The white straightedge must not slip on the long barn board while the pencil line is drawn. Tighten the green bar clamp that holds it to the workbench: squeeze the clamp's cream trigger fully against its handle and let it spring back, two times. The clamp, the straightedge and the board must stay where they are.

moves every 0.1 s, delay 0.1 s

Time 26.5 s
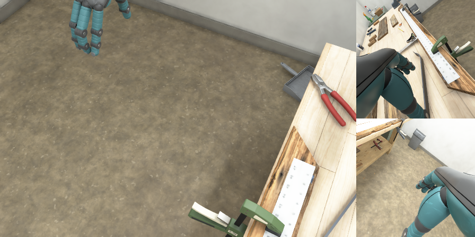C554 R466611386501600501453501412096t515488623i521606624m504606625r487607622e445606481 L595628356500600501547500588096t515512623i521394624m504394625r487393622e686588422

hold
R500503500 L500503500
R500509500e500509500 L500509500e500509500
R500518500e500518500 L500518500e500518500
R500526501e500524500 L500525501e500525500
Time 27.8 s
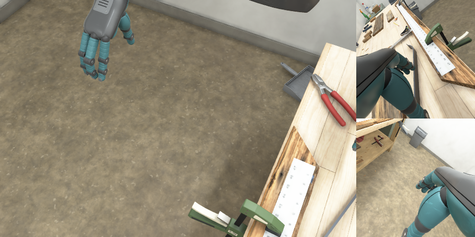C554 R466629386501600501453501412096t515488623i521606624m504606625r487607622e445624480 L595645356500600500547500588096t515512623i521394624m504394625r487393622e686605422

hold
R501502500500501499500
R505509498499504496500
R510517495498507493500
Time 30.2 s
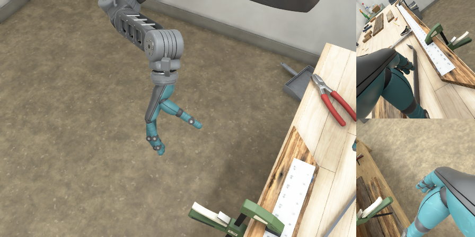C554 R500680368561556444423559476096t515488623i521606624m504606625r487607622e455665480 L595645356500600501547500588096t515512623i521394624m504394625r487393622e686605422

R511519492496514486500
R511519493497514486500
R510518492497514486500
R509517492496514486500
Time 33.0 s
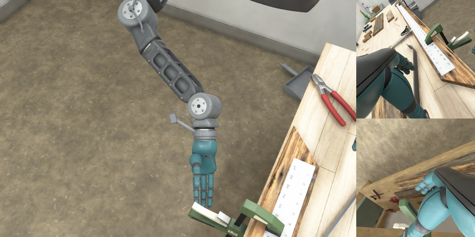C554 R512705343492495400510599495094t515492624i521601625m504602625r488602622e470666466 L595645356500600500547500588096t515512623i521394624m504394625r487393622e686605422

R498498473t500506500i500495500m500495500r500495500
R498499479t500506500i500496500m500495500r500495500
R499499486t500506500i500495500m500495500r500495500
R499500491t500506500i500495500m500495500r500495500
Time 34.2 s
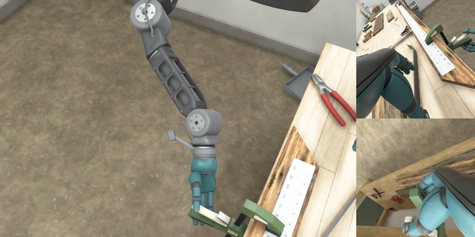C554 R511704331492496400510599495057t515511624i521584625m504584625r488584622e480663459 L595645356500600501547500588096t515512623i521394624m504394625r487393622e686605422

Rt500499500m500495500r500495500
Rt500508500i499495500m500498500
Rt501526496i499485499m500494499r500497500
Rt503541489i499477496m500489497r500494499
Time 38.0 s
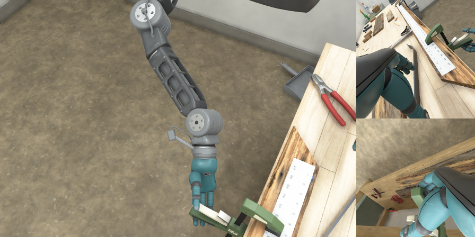C554 R511704331492496400510599495072t515504625i521590625m504590625r488590622e480663459 L595645356500600500547500588096t515512623i521394624m504394625r487393622e686605422

R500501500i500494500
Ri500494500m500495500
R500501500t500504500i500494500m500495500r500495500
Ri500495500m500495500r500495500
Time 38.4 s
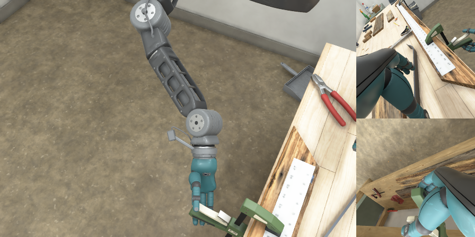C554 R511704331492496400510599495062t515507625i521584625m504585625r488585622e480663459 L595645356500600501547500588096t515512623i521394624m504394625r487393622e686605422

Rt500504500i500495500m500495500r500495500
Rt500504500i500501500m500495500r499495500
Rt500499500i500501500m500501500r499495500
Rt500515498i500491499m500496499
Rt502532494i499481497m500491498r501496499
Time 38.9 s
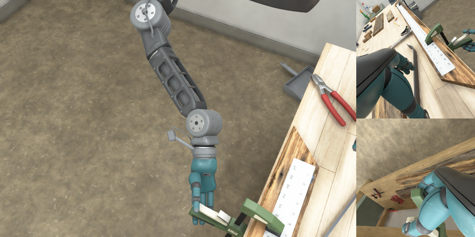C554 R511705331492496400509599495057t515510625i521582625m504582625r487579622e480663459 L595645356500600501547500588096t515512623i521394624m504394625r487393622e686605422

Rt503544487i499474495m500486497r501493499
Rt503537489m500486497r501492498
Rt504539487i499472494m500482496
Rr500492499
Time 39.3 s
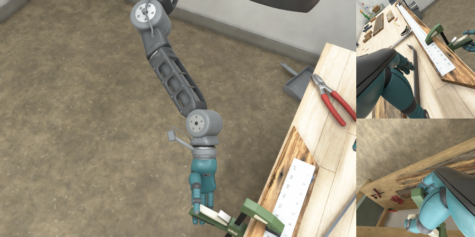C554 R511705330492496400509599495044t515519624i521577625m504579625r488578621e480663458 L595645356500600500547500588096t515512623i521394624m504394625r487393622e686605422

hold
Rt503536488r501492499
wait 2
R500506502
R500515504
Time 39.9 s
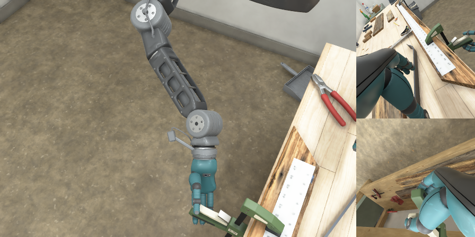C554 R511705330492496400509599495041t515520623i520576625m504578625r488576621e480663458 L595645356500600500547500588096t515512623i521394624m504394625r487393622e686605422

R500524506
R500532508t503537487i500482495m501490497r500494499e505512504
R500537510t504538486i500486495m501495498
R500541513m500499500
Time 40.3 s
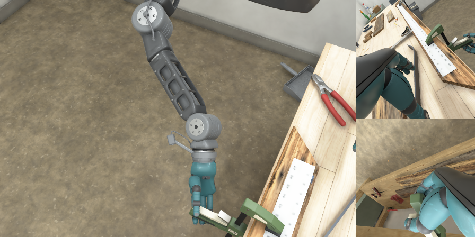C554 R511709330493494400509599493030t515518624i520562623m504566622r488569620e481666459 L595645355499600500547500588096t515512623i521394624m504394625r487393622e686605422

R500541514i500495498r500501501
R499537515t505545486i500499500r500503501e504510504
R499534515
hold
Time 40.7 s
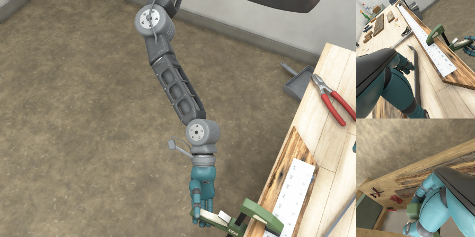C554 R511714330494493400509599492036t514508624i520553620m504565622r488568621e483667459 L594645354499600500547500588096t515512623i521394624m504394625r487393622e686605422

R502502506500500500500r500499500 L502502505
R502501506r500498500 L502502505
hold
Rt505544483i500487496m500491499r500496499
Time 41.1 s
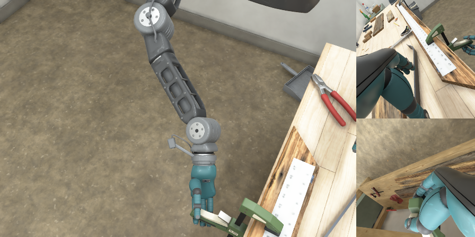C554 R511711330494493400509599492026t515521623i520558622m504565622r488568621e482666459 L595645355499600500547500588096t515512623i521394624m504394625r487393622e686606422

Rr500496499
Rr500496499
R501513507
R501512507i499489495r500498500
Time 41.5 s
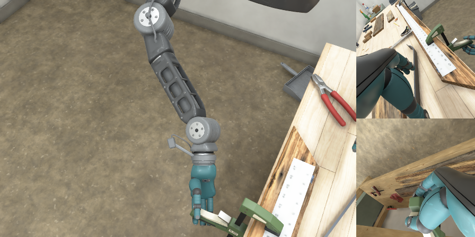C554 R511711330494492400509599492021t515522623i521556622m504560623r488564620e482666459 L595645355499600500547500588096t515512623i521394624m504394625r487393622e686605422

R501511507r500498500
Rr500498500
R501510506r500498500
R501510506r500498500
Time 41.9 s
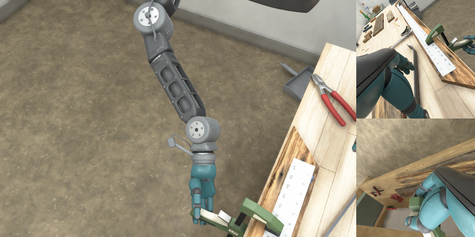C554 R511711330494492400509599492021t515522624i520556622m504560623r488562620e482666459 L595645355499600500547500588096t515512623i521394624m504394625r487393622e686605422

R501509506r500498500
R501508506m501495498r500498500
Rr500498500
R500517508502501499500i500487494
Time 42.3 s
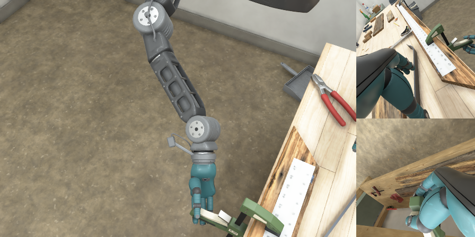C554 R511710330494493400509599492021t515523623i520557623m504561623r488560620e482665459 L595645355499600500547500588096t515512623i521394624m504394625r487393622e686605422

R499529511504502499500r500497499
R499540514
R498549516504502499500t505545482r500499500
R499548517i499493497e509514504
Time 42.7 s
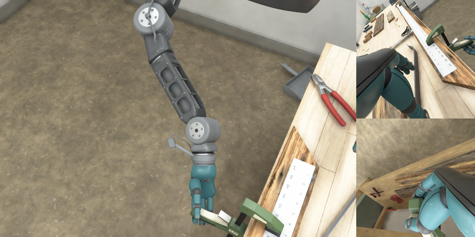C554 R511712330493493400510599493024t514515624i521552621m505557621r488558619e482667459 L594645354499600500547500588096t515512623i521394624m504394625r487393622e686605422

R503501506500500500500i499497499e499499500
R501501507500500500500t508559481r500502501
Ri500494497
Rt507544482
